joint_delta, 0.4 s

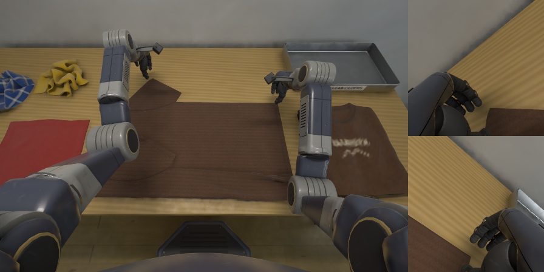R joints 18 31 -11 81 10 -74 -6, 598 -268 877, 0 0 -100, 100 0 0, 34, tips 15 22 124, 21 71 126, 4 72 125, -12 72 121, -28 73 109. L joints 0 55 9 42 -3 -59 -7, 724 227 877, 0 0 -100, -100 0 0, 34, tips 15 -22 124, 21 -72 125, 4 -71 125, -13 -72 121, -27 -73 109. Torso joints 605. Base. Head 0 60. Camera 101 0 1449, 49 0 -87, 0 -100 0

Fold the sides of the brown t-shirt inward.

R506479502471503549483486t500513498i500492499m500497500r500499500l500499500 L504497500449502554498491t500492499i500505500m500503500r500501500l500501500 B500500500 E500500
